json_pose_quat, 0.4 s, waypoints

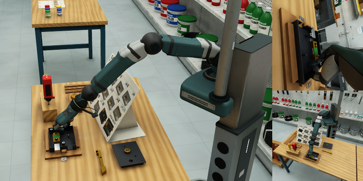R 495 612 40, 47 -2 -88, 5 100 0, 4, tips 18 32 107, 18 58 109, 6 43 74. Base. Camera -753 1470 1080, 59 -65 -48, -73 -69 3
{"arm": {"position": [0.495, 0.612, 0.040], "rotation": [0.242, 0.022, 0.970, -0.006], "gripper": 0.004, "thumb": [0.018, 0.032, 0.107], "index": [0.018, 0.058, 0.109], "middle": [0.006, 0.043, 0.074]}, "base": [0.000, 0.000, 0.000]}

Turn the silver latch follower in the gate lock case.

{"arm": {"position": [0.495, 0.611, 0.040], "gripper": 0.000, "thumb": [0.018, 0.035, 0.105], "index": [0.019, 0.055, 0.107], "middle": [0.006, 0.043, 0.071]}}
